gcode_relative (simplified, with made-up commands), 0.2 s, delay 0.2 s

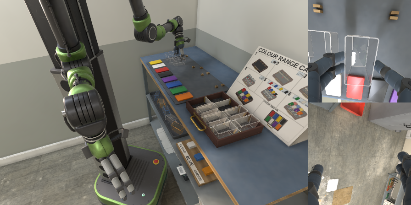R 294 -425 174, 46 -32 -83, 69 -46 56, 126, tips 0 -75 146, 12 74 147, -12 74 147. L 227 606 89, -5 7 -100, 60 -79 -9, 45, tips 0 32 145, 12 -31 146, -12 -31 146. Base. Camera 513 -628 643, -31 73 -60, 94 33 -9

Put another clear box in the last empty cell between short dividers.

T1 G91 G1 X0.2 Y-0.5 Z-0.3
T2 G91 G1 X29.5 Y-38.4 Z3.4 A-3.1 B-2.4 C0.1 S30.2
T2 M100 (thumb) 0.0 0.0 1.0
